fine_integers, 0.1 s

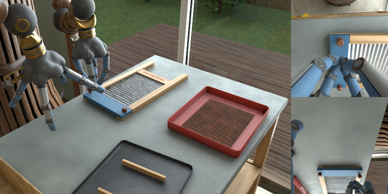R 309 -454 127, 12 18 -98, -21 97 16, 195, tips 0 -110 179, 144 0 160, 0 109 179, -144 0 159. L 369 -254 86, 7 -5 -100, -19 98 -6, 0, tips 0 8 180, 11 0 182, -1 -9 180, -13 0 180. Base. Camera 688 -1190 638, -11 84 -54, 99 13 0
30942,-45436,12746,-2946,29730,2578,19540,0,-11006,17852,14351,-39,15985,-33,10947,17901,-14398,-11,15945,36905,-25447,8596,-3014,30592,-839,0,0,825,18009,1143,-33,18169,-53,-885,18043,-1263,27,18028,0,0,0

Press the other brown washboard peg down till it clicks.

30919,-45420,12732,-2948,29729,2574,19540,0,-11004,17850,14683,-39,15659,-39,10933,17904,-14582,-11,15768,34367,-23787,8632,-3026,30679,-704,0,0,325,17711,244,-32,17673,-56,-181,17649,-661,-74,17628,4,-7,-1
